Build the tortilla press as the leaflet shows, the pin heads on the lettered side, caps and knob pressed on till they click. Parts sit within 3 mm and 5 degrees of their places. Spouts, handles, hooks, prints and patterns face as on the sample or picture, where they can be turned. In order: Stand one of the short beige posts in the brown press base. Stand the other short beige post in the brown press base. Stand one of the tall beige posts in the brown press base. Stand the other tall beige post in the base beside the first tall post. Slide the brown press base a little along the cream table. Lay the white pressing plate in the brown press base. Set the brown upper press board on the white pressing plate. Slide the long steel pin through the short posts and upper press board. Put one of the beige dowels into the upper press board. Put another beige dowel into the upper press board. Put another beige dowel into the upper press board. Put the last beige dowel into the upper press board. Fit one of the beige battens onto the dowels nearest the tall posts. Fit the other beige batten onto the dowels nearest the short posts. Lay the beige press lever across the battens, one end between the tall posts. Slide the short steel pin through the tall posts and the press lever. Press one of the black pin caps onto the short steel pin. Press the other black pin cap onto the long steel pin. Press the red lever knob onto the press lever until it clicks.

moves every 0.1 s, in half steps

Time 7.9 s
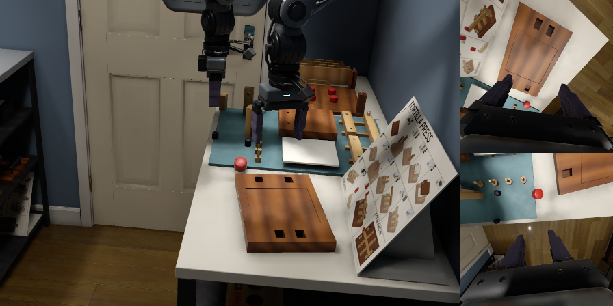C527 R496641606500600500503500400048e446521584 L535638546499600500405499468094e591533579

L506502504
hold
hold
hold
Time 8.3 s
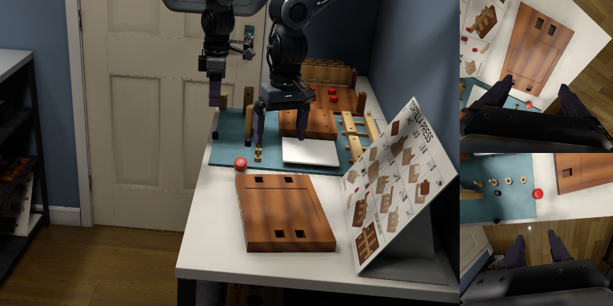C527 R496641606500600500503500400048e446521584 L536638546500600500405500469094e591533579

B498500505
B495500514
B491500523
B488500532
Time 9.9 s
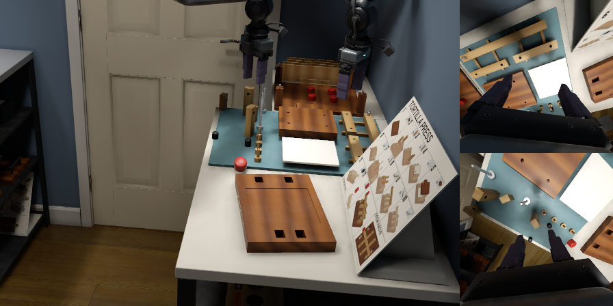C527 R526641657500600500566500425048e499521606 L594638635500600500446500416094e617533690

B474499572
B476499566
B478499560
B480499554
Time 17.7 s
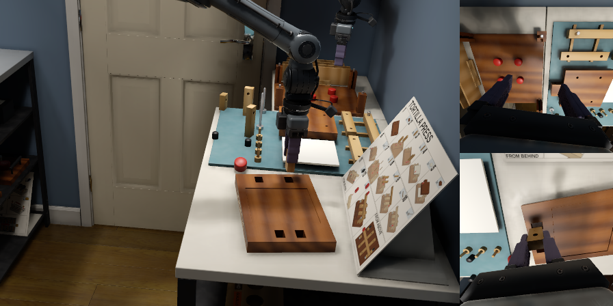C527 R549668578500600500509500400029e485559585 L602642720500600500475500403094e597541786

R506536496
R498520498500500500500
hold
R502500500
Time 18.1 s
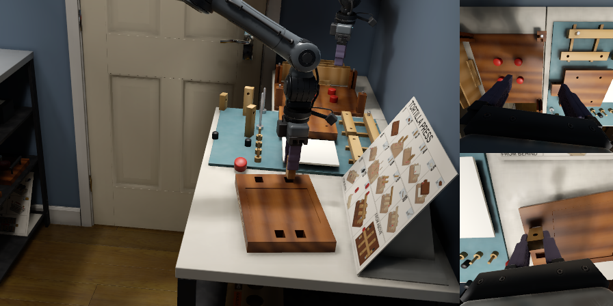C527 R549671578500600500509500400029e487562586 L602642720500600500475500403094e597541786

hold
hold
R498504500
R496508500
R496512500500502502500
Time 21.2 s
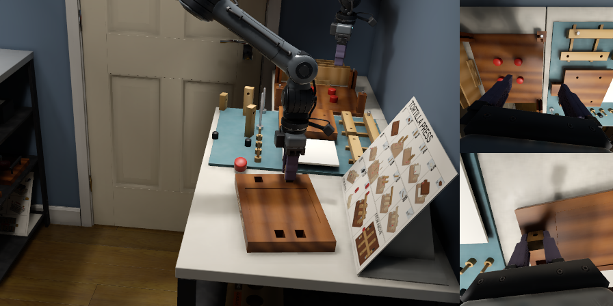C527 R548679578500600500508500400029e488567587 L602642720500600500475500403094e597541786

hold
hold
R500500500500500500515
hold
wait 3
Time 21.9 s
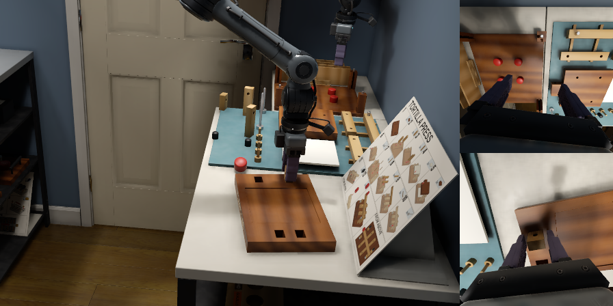C527 R548679578500600500508500400043e488567587 L602642720500600500475500403094e597541786

hold
R500500500
R500488500
R500472500500500502500
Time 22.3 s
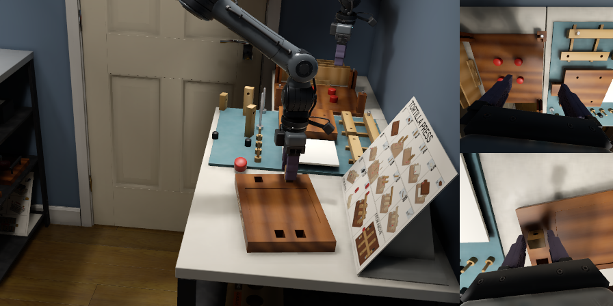C527 R548677578500600500508500400044e488566587 L602642721500600500475500403094e597541786

R498452500
R490436503
R462434507
R435440513
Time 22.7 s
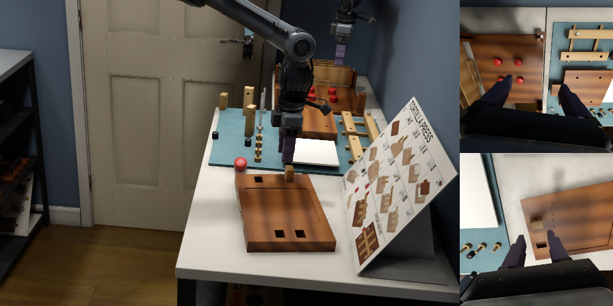C527 R543664579499600499508499400044e482558583 L603642720500600500475500403094e597541786

R415446518
R411450520
R409452521502500500500
R407452521
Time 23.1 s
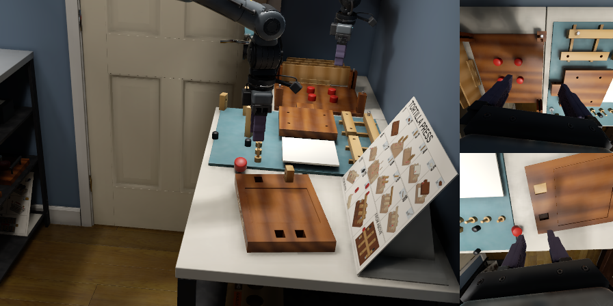C527 R525653583500600500508500400044e461551575 L602642720500600500475500403094e597541786

R409452521
R413454518500500500500e412478496
R431464515
R453478511
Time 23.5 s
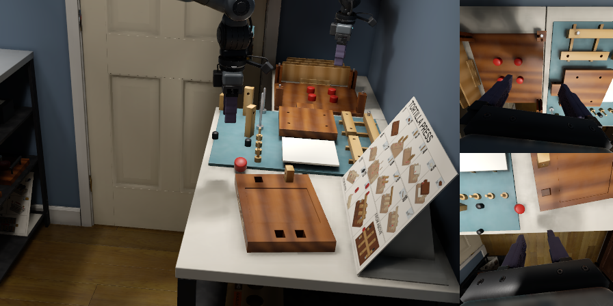C527 R506643588501600500508499400044e441546574 L602642720500600500475500403094e597541786

R476490506
hold
hold
R500500500
hold
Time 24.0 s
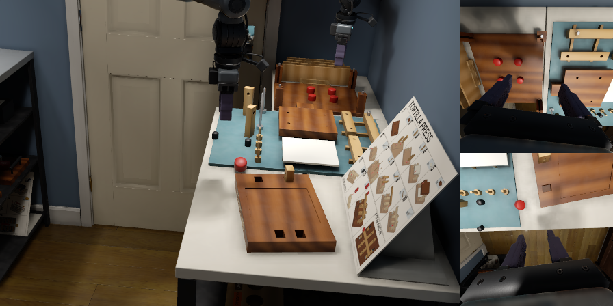C527 R504642588500600500508500400044e438546574 L602642720500600500475500403094e597541786

B498499500
B492495500
B481488500
B470481501
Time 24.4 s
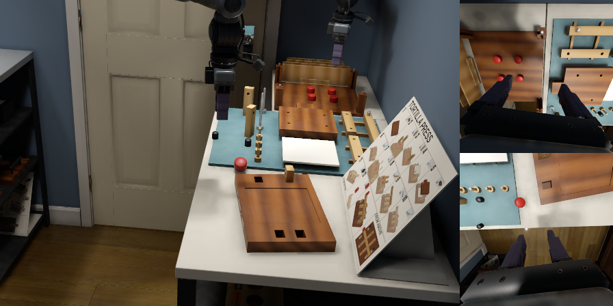C527 R500642588500600500508500400044e433546575 L599642721500600500475500403094e593541787

B461476501
B454471501
B450468501
B448467501
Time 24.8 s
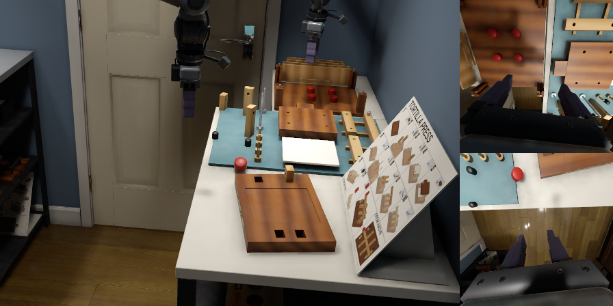C527 R477642590500600500508500400044e411546576 L575642723500600500475500403094e569541789

B448468500
B451470500
B457473501
B464478501
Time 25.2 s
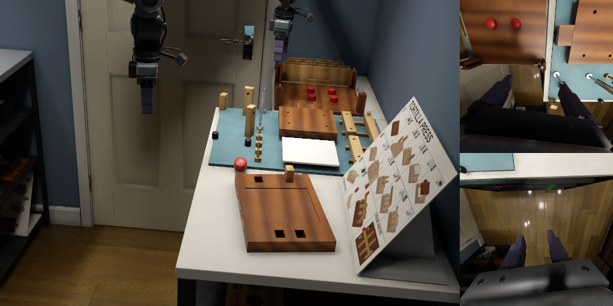C527 R454642592500600500508500400044e385546578 L552642725500600500475500403094e544541791

B473483501
B484490500
hold
hold
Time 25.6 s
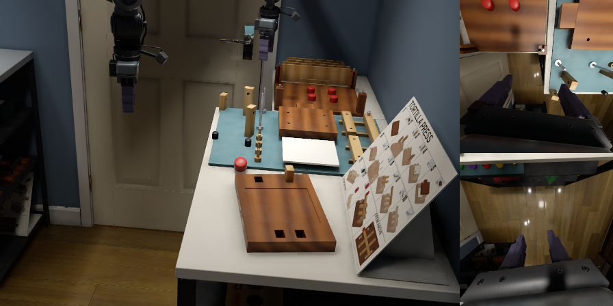C527 R442642593500600500508500400044e376546579 L539642726500600500475500403094e534541792

hold
hold
hold
hold
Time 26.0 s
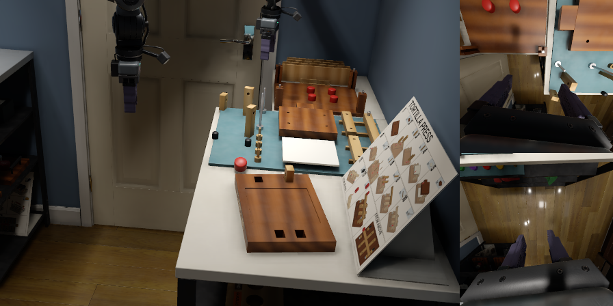C527 R443642593500600500508500400044e376546579 L540642726500600500475500403094e535541792

L485506493
L469512484500502500460
L444522472500504500460
L423528463500506500460
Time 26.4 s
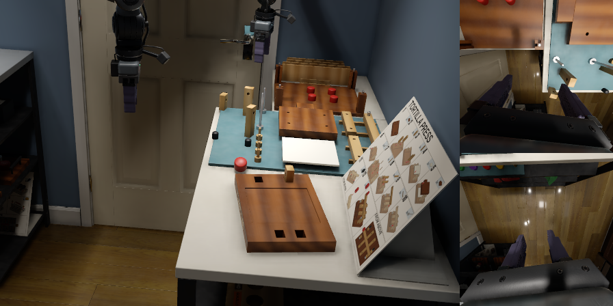C527 R442642593500600500508500400044e376546579 L533645723500600500474500403094e536542788

L413534460500506500500
L411534458500506500463e519512424
L411534456500506500500e516516417
L415538460500506500500e510528411
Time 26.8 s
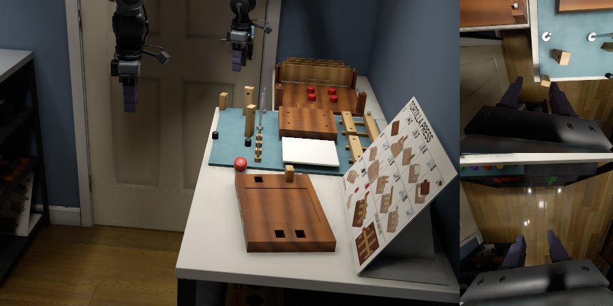C527 R443642593500600500508500400044e376546579 L514652713501600500470500405054e540546771

L434548471500506502500e505534429
L459552481
L481546489
L494538498
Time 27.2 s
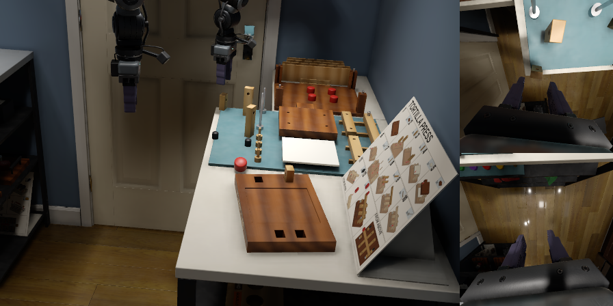C527 R442642593500600500508500400044e376546579 L503663709500600501467501406048e540554759

L502520500
hold
hold
hold
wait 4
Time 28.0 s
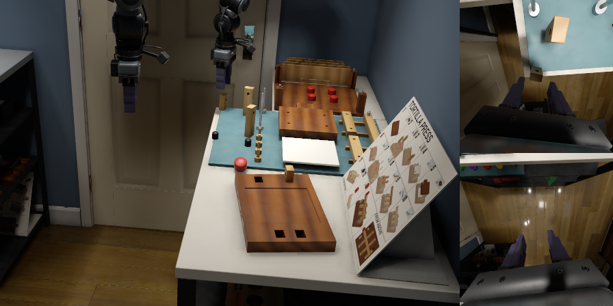C527 R442642593500600500508500400044e376546579 L503665709500600500467500406048e540556758

L502512502
L504528502
L502544502
L502554500
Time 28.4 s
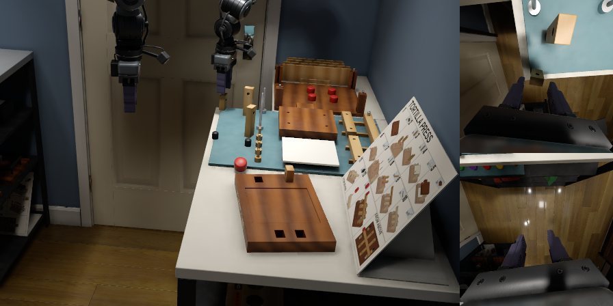C527 R442642593500600500508500400044e376546579 L504671709500600500467500406048e540559758

L502548502e495546508
L500532502e495538512
L500516502e498516506
hold
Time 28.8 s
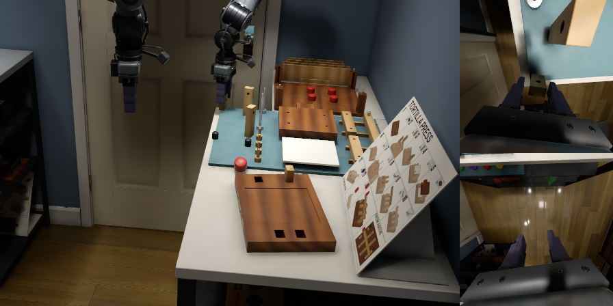C527 R442642593500600500508500400044e376546579 L504679709500600501467500406048e539567759

hold
L500500500500500500460
L500500500500500500460
L500500500500500500460
hold
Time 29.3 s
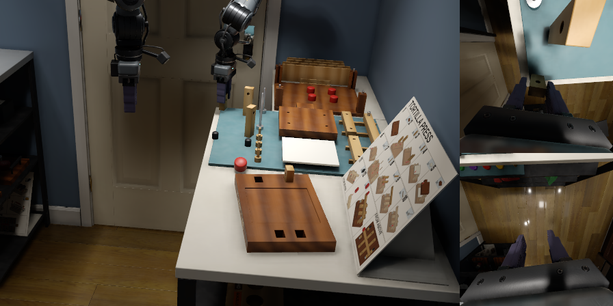C527 R442642593500600500508500400044e376546579 L504679709500600500467500406033e539567759

L500500500500500500468
hold
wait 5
L500482500
L500460500
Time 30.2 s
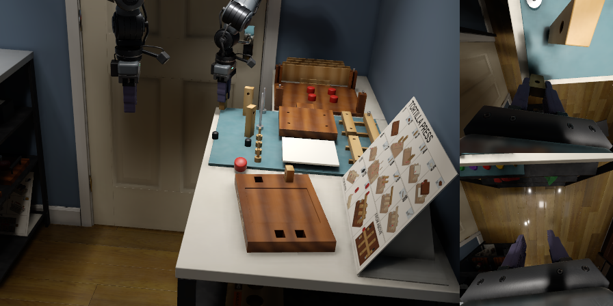C527 R442642593500600500508500400044e376546579 L504678709500600500467500406029e539566759

L502432500
L500410500
L500400500e505436514
Re500502500 L500402500e501434512
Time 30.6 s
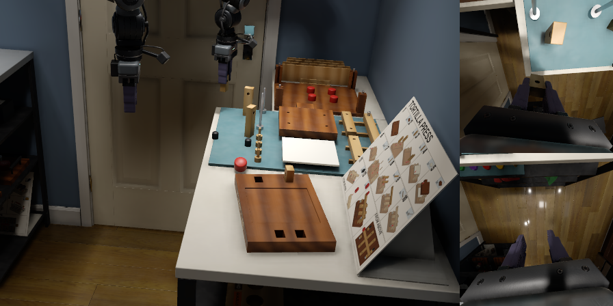C527 R442642593500600500508500400044e376546579 L504659709500600500467500406029e540555763

L500424500
L500452500
L500478498
L500494500
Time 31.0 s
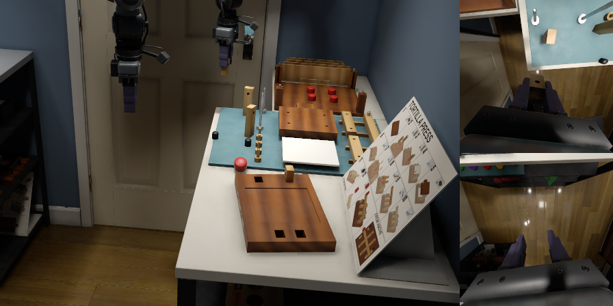C527 R442642593500600500508500400044e376547579 L504647709500600500467500406029e540547765

hold
hold
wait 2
B503499500
B510493500
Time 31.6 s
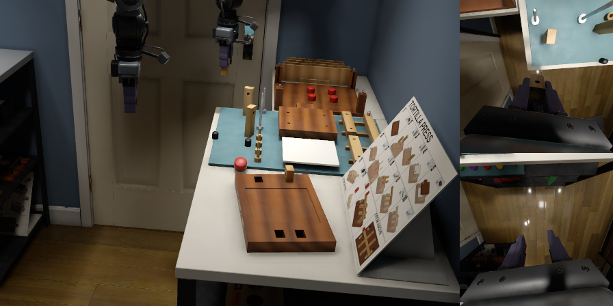C527 R443642593500600500508500400044e376547579 L505647709500600500467500406029e540547764

B519486500
B529479500
B537473500
B544468500
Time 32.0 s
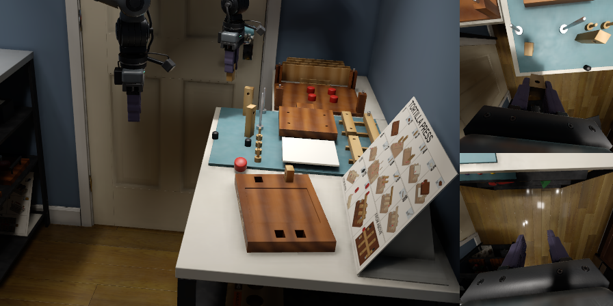C527 R448642576500600500508500400044e381547565 L510647692500600500467500406029e545547751

B548464500
B550463499
B550463499
B548464500
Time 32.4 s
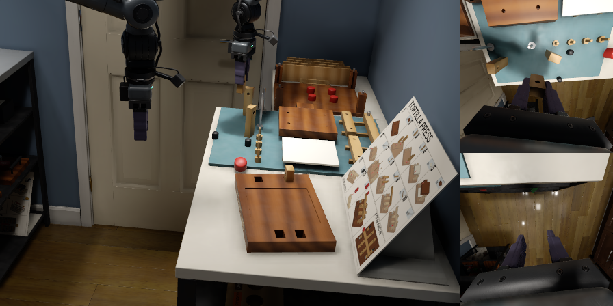C527 R456642549500600500508500400044e389547539 L518647665500600500467500406029e553547724

B544467500
B538472500
B530478500
B521484500
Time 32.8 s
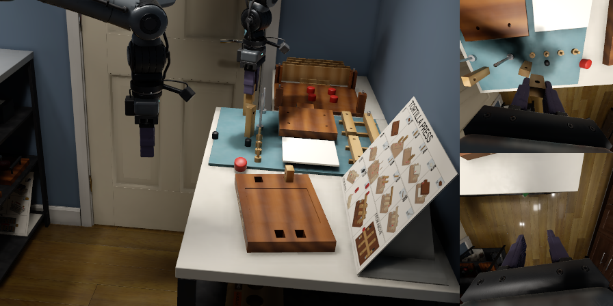C527 R462642530500600500508500400044e395547518 L524647646500600500467500406029e559547703

B512491500
hold
hold
hold
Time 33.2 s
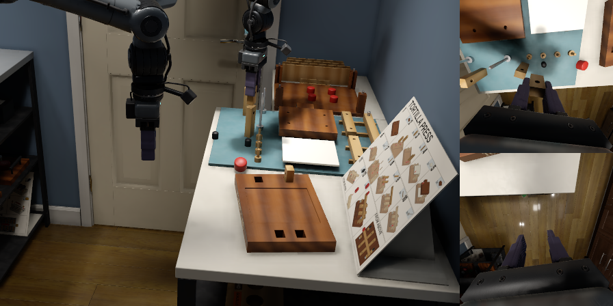C527 R462642529500600500508500400044e396547514 L524647644500600500467500406029e560547700

hold
hold
hold
L501502486500498500500
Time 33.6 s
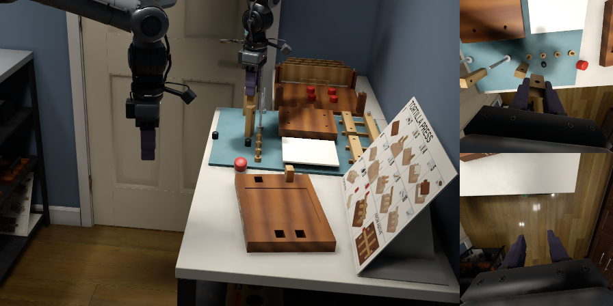C527 R462642529500600500508500400044e396547514 L524647644500600500467500406029e560547700

L502506468500494500500
L504512444500490500500
L504518421500486500500
L505520409500484500500
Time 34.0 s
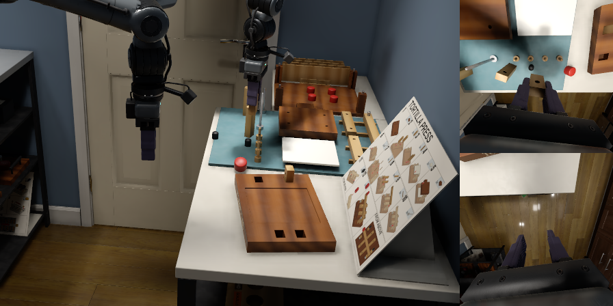C527 R462642529500600500508500400044e396547514 L525650630499600501475501403029e560549688

L507520405500484500500
L507520405498484500500
L505520405498484498500e478514417
L505520405500484498500
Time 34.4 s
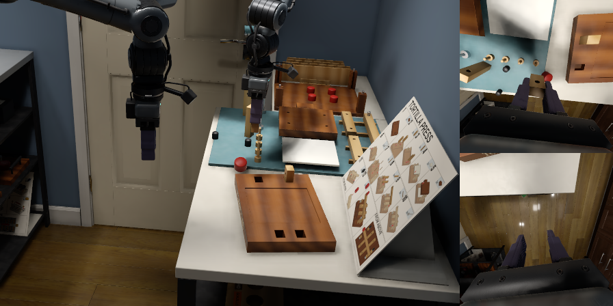C527 R462642529500600500508500400044e396547514 L526655609500600501488501401029e556553670

L507520405500484500500
L505522405498484500500
L505522405498484498500
L507522407500484498500
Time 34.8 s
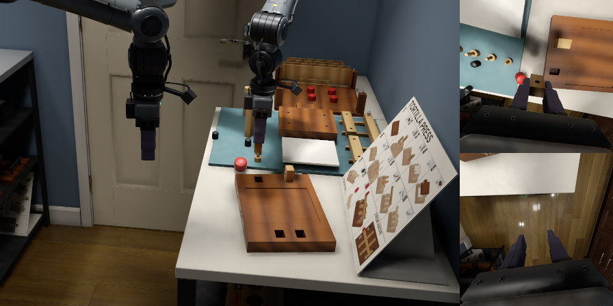C527 R462642529500600500508500400044e396546514 L528660588500600501500501400029e547558653

L506526415500484500500
L504538440498488500500
L504548468498494498500
L503546488
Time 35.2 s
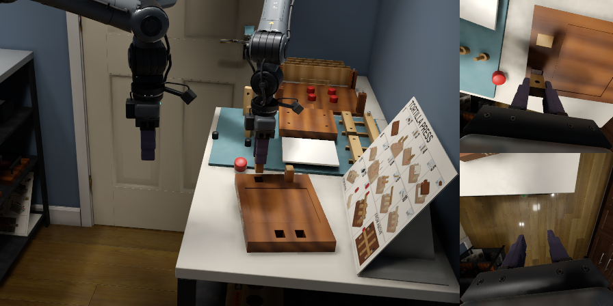C527 R462642529500600500508500400044e396547514 L528667577500600500507500400029e538565641

L502534496
L502518500500500500500
hold
hold
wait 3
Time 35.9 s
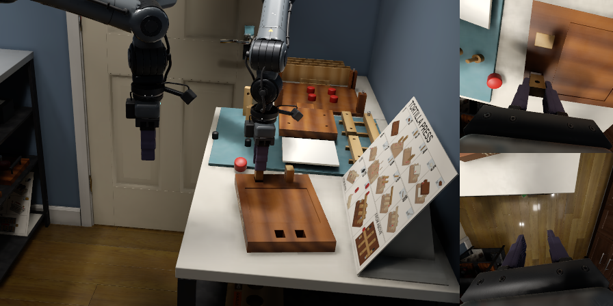C527 R462642529500600500508500400044e396547514 L529672576500600500508500400029e536568640

L498500502
hold
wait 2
L500502500
L502506500500496498500
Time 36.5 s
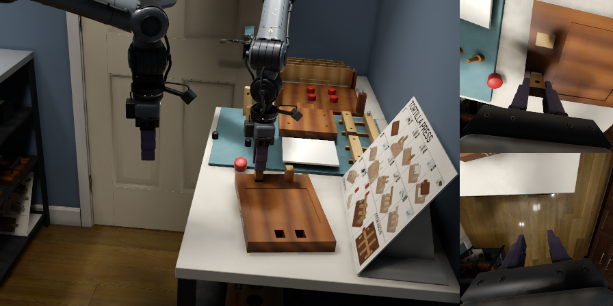C527 R462642529500600500508500400044e396547514 L528672576500600500508500400029e536568641

L502508500
L500510500
L500510500
L500510502
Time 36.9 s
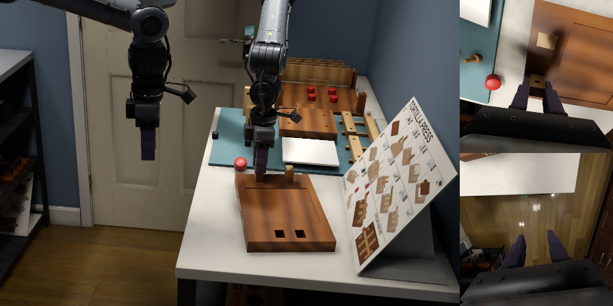C527 R462642529500600500508500400044e396546514 L529674576501600500509500400029e535569640

L498512502
L498516504
L498518504
L496520504
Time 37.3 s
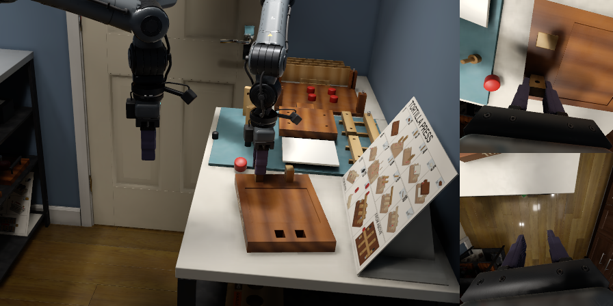C527 R462642528500600500508500400044e396546514 L529675576501600500509500400029e535570640

L496524504
L496526504
L496528504
L496528504
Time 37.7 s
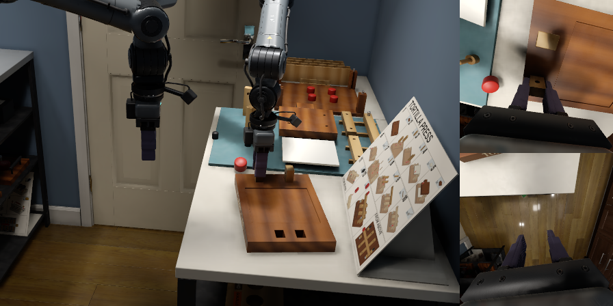C527 R463642528500600500508500400044e396547514 L529677576501600500509500400029e535571640

L496528506
L494528506
L495528508
L493528509
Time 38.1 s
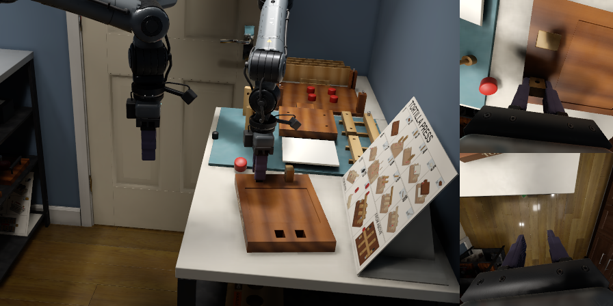C527 R463642528500600500508500400044e396546514 L529679576501600500509500400030e534573640

L493532511
L491536513
L496502502
hold
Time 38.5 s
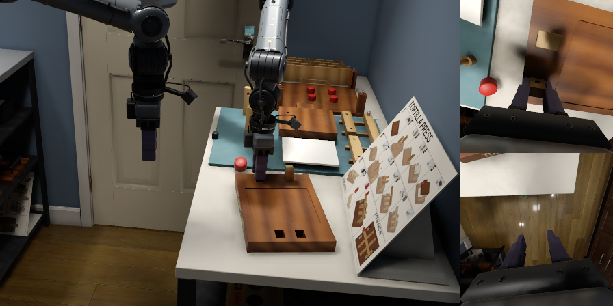C527 R462642528500600500508500400044e396547514 L529679576501600500509500400029e534573640

L498502502
hold
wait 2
L498502502500500500515
L500502502
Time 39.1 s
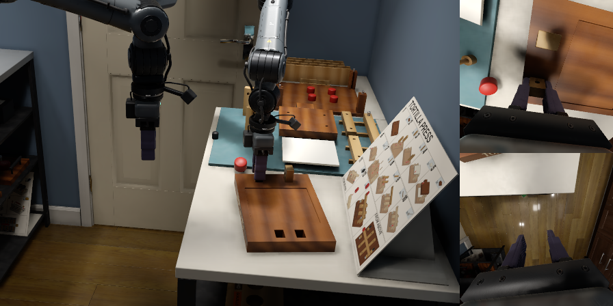C527 R462642528500600500508500400044e396546514 L529679577501600500509500400029e534573640

L500502502502500502500
hold
L500498498
L500486500
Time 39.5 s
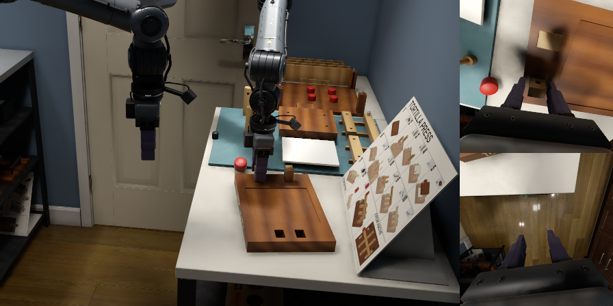C527 R462642529500600500508500400044e396546514 L529679577500600501510501400044e534573640

L500470500
L502452502
L505438510
L517444539
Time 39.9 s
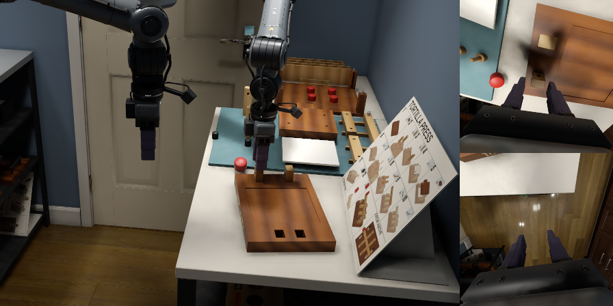C527 R462642528500600500508500400044e396546514 L529669578500600500509500400044e538567642

L527456566
L532466586
L533472590e554470588
L533476592e546472587
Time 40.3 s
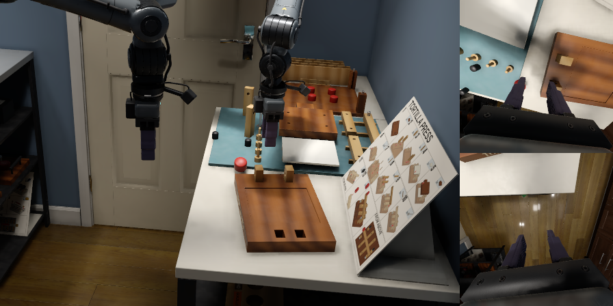C527 R462642529500600500508500400044e396546514 L535661595501600500510500400044e551560659

L535476592e540478587
Re500500500 L535476592e533476592
L533474592
L537474590
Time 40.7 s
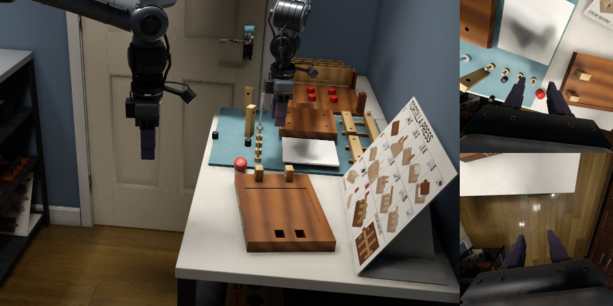C527 R462642528500600500508500400044e396546514 L543655615501600500509500400044e558555680

L535478594
L533476592
L535474590
L535474592500500502500e495476603
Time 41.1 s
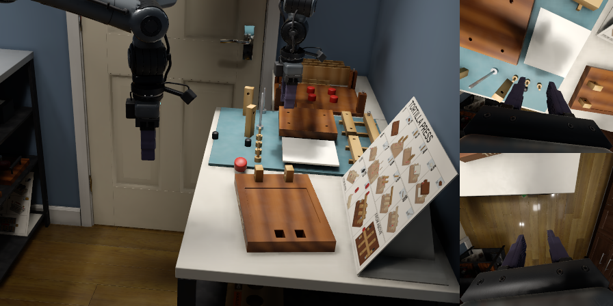C527 R462642529500600500508500400044e396546514 L550650633500600500509500400044e560551702

L535476592
L535476590
L530478586
L525482564
